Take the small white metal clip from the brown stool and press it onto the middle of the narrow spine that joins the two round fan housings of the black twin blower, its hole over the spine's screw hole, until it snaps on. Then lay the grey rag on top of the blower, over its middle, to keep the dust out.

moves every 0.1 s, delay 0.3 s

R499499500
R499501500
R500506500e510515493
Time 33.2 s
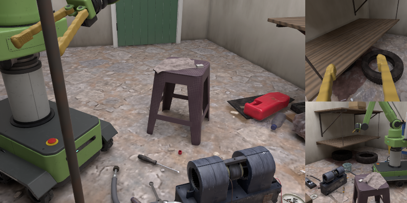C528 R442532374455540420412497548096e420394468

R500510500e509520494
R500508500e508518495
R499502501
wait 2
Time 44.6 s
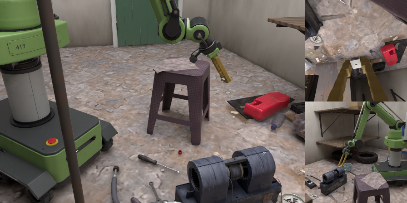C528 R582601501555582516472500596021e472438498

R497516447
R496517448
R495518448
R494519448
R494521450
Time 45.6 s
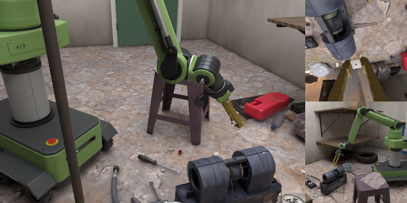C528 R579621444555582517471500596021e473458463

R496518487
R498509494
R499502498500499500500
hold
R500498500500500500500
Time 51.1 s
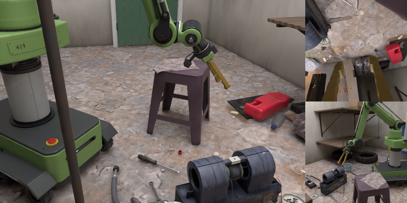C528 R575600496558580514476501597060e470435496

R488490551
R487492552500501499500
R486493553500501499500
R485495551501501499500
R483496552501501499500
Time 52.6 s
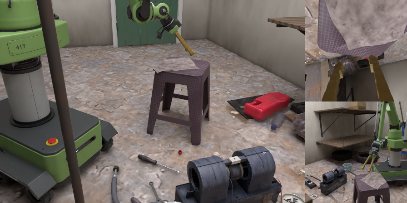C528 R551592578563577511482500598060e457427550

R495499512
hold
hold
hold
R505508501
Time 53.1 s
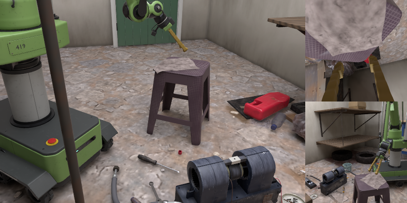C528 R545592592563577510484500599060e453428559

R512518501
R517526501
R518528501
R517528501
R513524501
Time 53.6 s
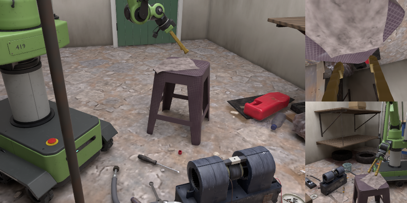C528 R548596592563577511484500599060e456432559

R508520501
R505515501
R502507501
hold
hold
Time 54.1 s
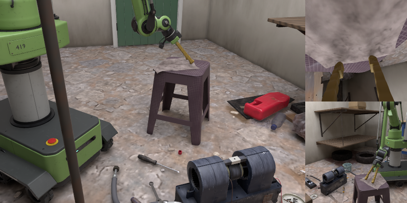C528 R556610593563577511484500599060e464446561

hold
hold
hold
R500501501500500500490
R500501501500500500490
R500501501500500500490
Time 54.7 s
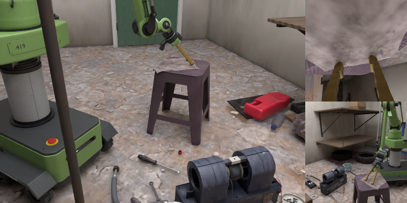C528 R557611593563577511484500599060e465447562

R500501500500500500490
R500501501500500500490
R500501501500500500490
R500502501500500500490
R500502500500500500490
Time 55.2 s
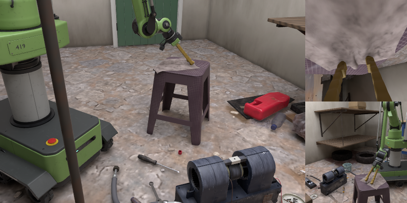C528 R557611593563577510484500599042e465447562

R500502500500500500490
R500502501500500500490
R500502501500500500490
R500502501500500500491
R500502501500500501493
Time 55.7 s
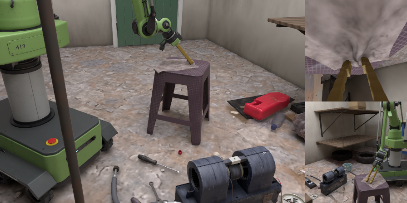C528 R557611593564576510484500599023e465447562

hold
hold
R500502501501500500495
hold
R500502501500500500500
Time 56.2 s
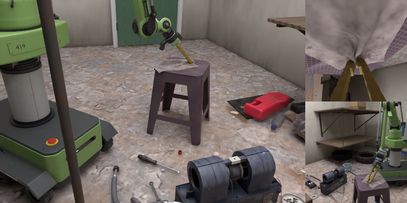C528 R557611593563577510484500599004e465447562

hold
hold
hold
hold
R500490501
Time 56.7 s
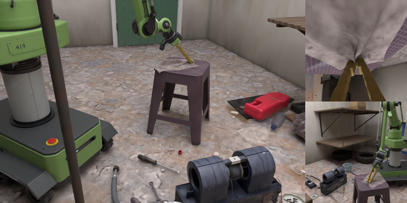C528 R557611593564576511484500599002e465447561

R500477500500500501500
R499462498500499501500
R500454494
R502452484500499501500
R505456473
R508467461500499500500
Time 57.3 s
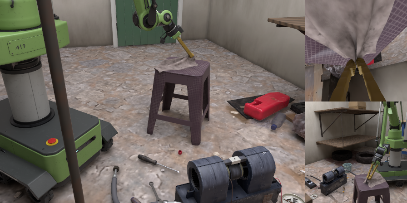C528 R557600592562578511483500599002e461439559

R509478453499499500500
R510488449499499501500
R510492447500499501500
R511495447500499501500
R510494447499499501500
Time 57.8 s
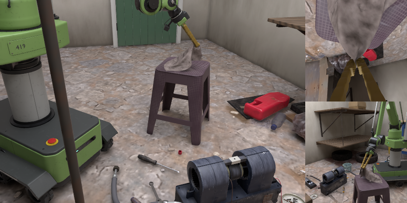C528 R561582573560579512481500598002e454422544

R510495447499499501500
R510495446499499501500
R509496446499499501500
R508496446499500501500
R506497446499500501500
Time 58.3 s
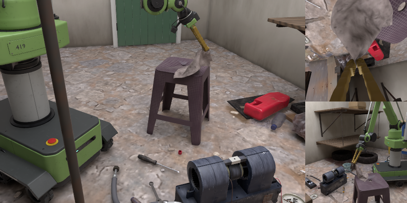C528 R566580544558581514478499598002e456418526

R503497446499499501500
R502498445499499501500
R500499446499499501500
R498501445499499502500
R496501445
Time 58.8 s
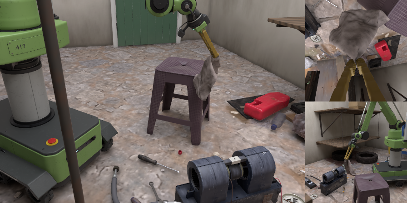C528 R570578515556582514476499597002e457417509

R495502447499500501500
R493502446499499501500
R491504447499499502500
R489505446499499502500
R489505447
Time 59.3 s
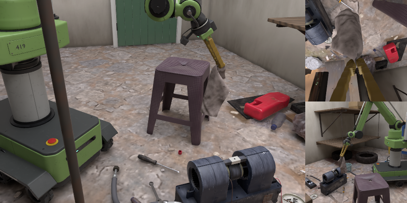C528 R568579485553583515474500597002e456418493

R488505447499499501500
R487505448499499502500
R487506447
R488506449499499502500
R488505451
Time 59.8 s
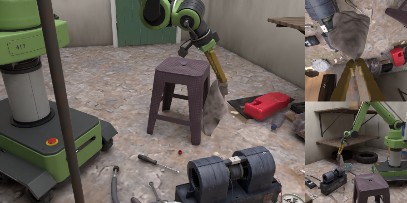C528 R563583456551585515472500596002e454420477

R489505456
R492508460499500501500
R500516470
R506523478
R512528490
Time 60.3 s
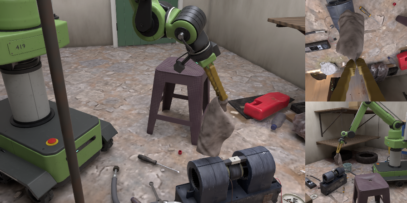C528 R557586430549586516470499596002e451425462

R517530501
R521529507
R523528508
R524526508500499500500
R525525509
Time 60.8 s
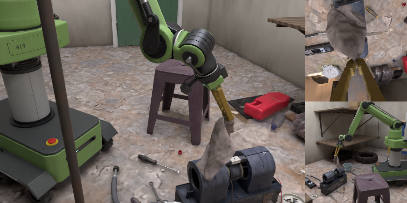C528 R563601423548586515470500595002e457437455

R525525508
R526525509
R526525509
R525524508
R525525508
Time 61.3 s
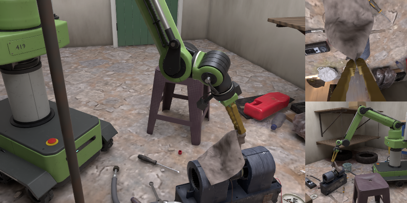C528 R576616427547587516469499595002e468453456

R525524509
R525524508
R524523508
R520520507
R516514505
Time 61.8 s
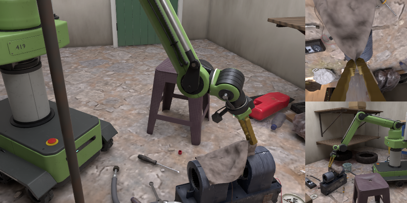C528 R589628431547587516469499595002e475470459

R509507503
hold
hold
hold
R499499500500500500540
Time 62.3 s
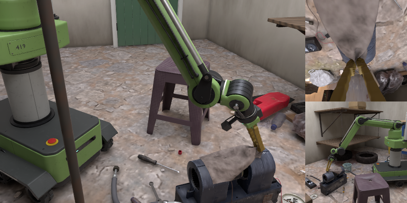C528 R599638435547587516470500595002e480484461

R500499500500500500540
R500499500500500500540
R500498500500500500540
hold
hold
hold
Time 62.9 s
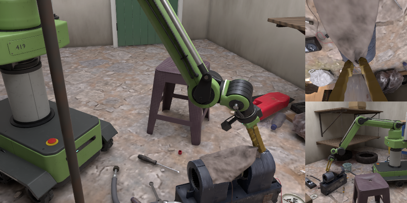C528 R599638435548587515470500595013e480484461

hold
R499497500
R498488499
R496478499
R491466498
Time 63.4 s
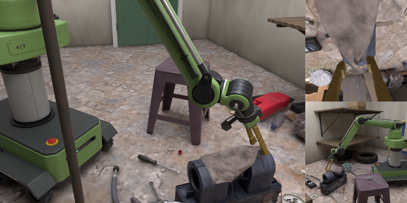C528 R599638435547587516470500595049e480483461

R486460496
R483461495
R482467495
R485474495
R489480497
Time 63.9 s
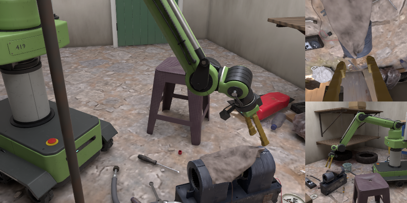C528 R595625434548587515470500595049e476470461

R494489499
hold
hold
hold
hold
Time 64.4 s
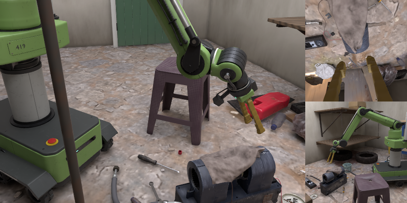C528 R588613432548587515470500595049e471457460

hold
hold
hold
hold
hold
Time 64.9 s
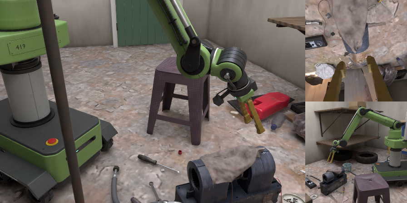C528 R588613431548587516470500595049e471457460

hold
hold
hold
hold
hold
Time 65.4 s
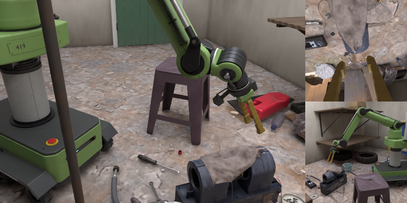C528 R588613431547587516470500595049e471457460

done
